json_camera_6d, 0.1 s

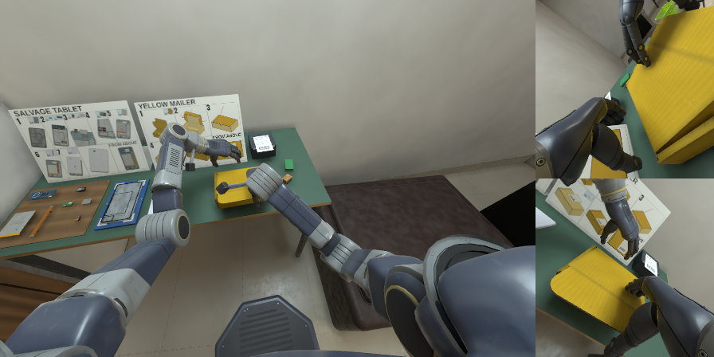R -48 46 644, -1 60 80, -19 -78 59, 96, tips 15 -13 123, 21 105 124, 3 107 124, -13 107 122, -28 104 102. L -172 -68 757, 7 38 92, -97 23 -3, 80, tips 15 0 125, 21 -94 125, 4 -94 126, -12 -95 122, -27 -95 107. Base. Camera 617, 0 -65 -76
{"right": {"position": [-0.048, 0.046, 0.644], "rotation": [-0.981, 0.149, -0.126, -0.195, -0.783, 0.591], "gripper": 0.096, "thumb": [0.015, -0.013, 0.123], "index": [0.021, 0.105, 0.124], "middle": [0.003, 0.107, 0.124], "ring": [-0.013, 0.107, 0.122], "little": [-0.028, 0.104, 0.102]}, "left": {"position": [-0.172, -0.068, 0.757], "rotation": [0.226, 0.895, -0.385, -0.972, 0.234, -0.028], "gripper": 0.080, "thumb": [0.015, 0.000, 0.125], "index": [0.021, -0.094, 0.125], "middle": [0.004, -0.094, 0.126], "ring": [-0.012, -0.095, 0.122], "little": [-0.027, -0.095, 0.107]}, "base": [0.000, 0.000, 0.000]}

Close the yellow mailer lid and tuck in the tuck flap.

{"right": {"position": [-0.048, 0.046, 0.644], "rotation": [-0.981, 0.148, -0.126, -0.194, -0.782, 0.592], "gripper": 0.096, "thumb": [0.015, -0.013, 0.123], "index": [0.020, 0.106, 0.124], "middle": [0.003, 0.107, 0.125], "ring": [-0.013, 0.106, 0.121], "little": [-0.028, 0.104, 0.102]}, "left": {"position": [-0.153, -0.055, 0.778], "rotation": [0.188, 0.905, -0.381, -0.980, 0.197, -0.017], "gripper": 0.080, "thumb": [0.015, 0.000, 0.125], "index": [0.021, -0.094, 0.125], "middle": [0.004, -0.094, 0.126], "ring": [-0.012, -0.095, 0.122], "little": [-0.027, -0.096, 0.107]}, "base": [0.000, 0.000, 0.000]}
